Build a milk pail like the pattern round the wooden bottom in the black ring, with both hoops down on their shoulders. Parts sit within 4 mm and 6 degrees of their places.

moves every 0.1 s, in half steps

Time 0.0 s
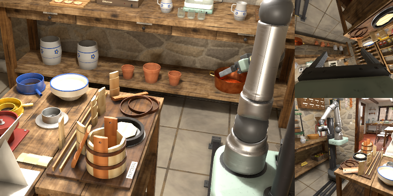C530 R597687629447565555421486440110e600588535

hold
B500496500
B500485500
B500471500
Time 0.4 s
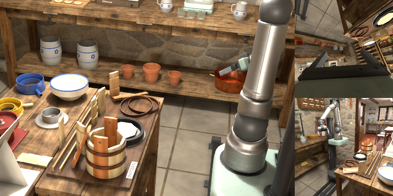C530 R598687633447565555421486440110e601588538

B500459500
B500449499
B500443499
B500441500
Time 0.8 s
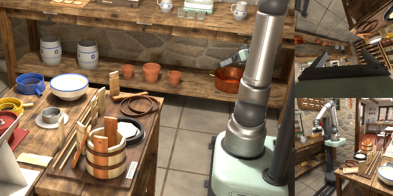C530 R602687656447565555421486440110e605588559

B500444500
B500449500
B500458499
B500470499
